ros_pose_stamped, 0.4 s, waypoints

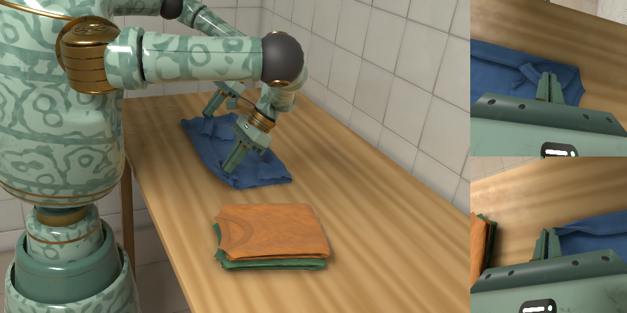R 386 -125 48, -55 0 -84, 0 100 0, 5. L 430 160 70, -61 -2 -80, -1 100 -1, 4. Base. Camera -13 -1089 632, 35 81 -47, 93 -36 7
right_pose: {position: {x: 0.3864, y: -0.1253, z: 0.0482}, orientation: {x: -0.002, y: -0.958, z: -0.001, w: 0.285}}
right_gripper: {position: 0.0048}
left_pose: {position: {x: 0.4299, y: 0.1603, z: 0.0701}, orientation: {x: 0.003, y: -0.947, z: 0.008, w: 0.320}}
left_gripper: {position: 0.0035}
base: {forward: 0.0000, left: 0.0000, turn_left: 0.000}

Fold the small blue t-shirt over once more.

right_pose: {position: {x: 0.3948, y: -0.1262, z: 0.0394}, orientation: {x: -0.002, y: -0.944, z: -0.001, w: 0.331}}
right_gripper: {position: 0.0068}
left_pose: {position: {x: 0.4539, y: 0.1615, z: 0.0492}, orientation: {x: 0.004, y: -0.939, z: 0.008, w: 0.343}}
left_gripper: {position: 0.0056}
base: {forward: -0.0004, left: 0.0002, turn_left: 0.000}
